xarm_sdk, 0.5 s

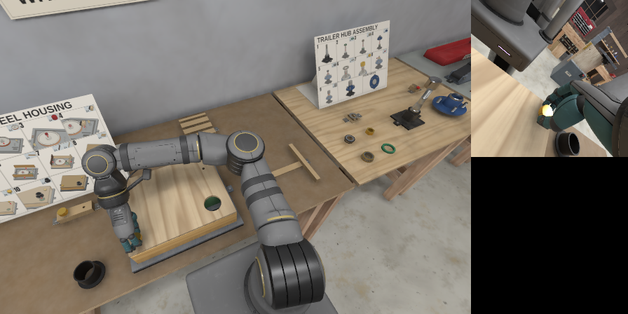R 301 268 905, 0 0 -100, -99 17 0, 17, tips 12 23 104, 18 53 105, 3 54 105. Base. Camera 10 127 1484, 57 -26 -78, -41 -91 0
arm.set_servo_cartesian([301.3, 268.3, 904.6, 180.0, -0.2, -99.9])
arm.set_gripper_position(182)
arm.move_thumb(12.5, 23.4, 104.0)
arm.move_index(18.2, 52.8, 105.1)
arm.move_middle(3.0, 53.8, 104.9)
base.move(0.0, 0.0, 0.0)

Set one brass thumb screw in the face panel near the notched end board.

arm.set_servo_cartesian([301.4, 268.7, 922.6, 180.0, -0.2, -100.0])
arm.set_gripper_position(30)
arm.move_thumb(14.7, 38.6, 100.1)
arm.move_index(16.9, 43.2, 102.4)
arm.move_middle(3.6, 49.8, 103.1)
base.move(0.0, -0.2, 0.0)
